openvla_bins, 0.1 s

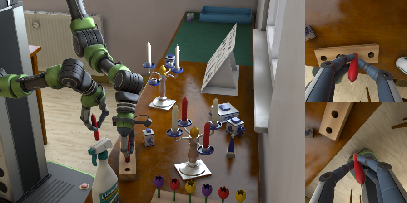R -204 85 1454, 1 88 47, -80 29 -53, 3, tips 0 -10 144, 12 11 146, -12 9 146. L -86 168 1360, 1 89 47, -12 46 -88, 4, tips 0 10 144, 12 -11 146, -12 -11 146. Base. Camera 1578, 0 -88 -47

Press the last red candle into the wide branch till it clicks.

128 128 128 128 128 128 0 128 128 128 128 128 128 128 128 128 128 120 124 128 127 128 0 128 128 128 128 128 128 128 128 128 128 128 128
